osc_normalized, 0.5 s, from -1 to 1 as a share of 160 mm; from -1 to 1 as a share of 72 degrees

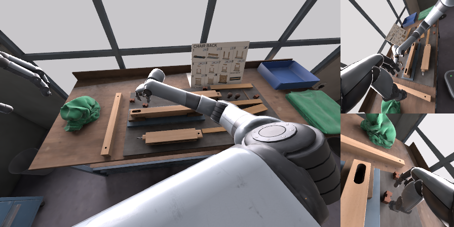R 640 -77 75, 0 -1 -100, 77 64 0, 25, tips 17 18 123, 26 74 125, 6 44 74, -13 40 66. L 410 200 442, -1 0 -100, -45 89 1, 56, tips 16 -10 124, 27 -82 125, 6 -83 125, -16 -82 121. Base. Head -24 55. Camera 116 -29 630, 52 -23 -82, -41 -91 0

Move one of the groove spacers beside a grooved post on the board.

[-0.001, 0.000, -0.060, -0.001, -0.003, -0.001, 0.42, 0.000, 0.000, 0.000, 0.000, 0.000, 0.000, 0.000, 0.000, 0.000, 0.000, 0.000, 0.000, 0.000, 0.000, 0.000, 0.000, 0.000, 0.000, -0.17, 0.000, 0.000, 0.000, 0.000, 0.000, 0.000, 0.000, 0.000, 0.000, 0.000, 0.000, 0.000, 0.000, 0.000, 0.000, 0.000, 0.000]
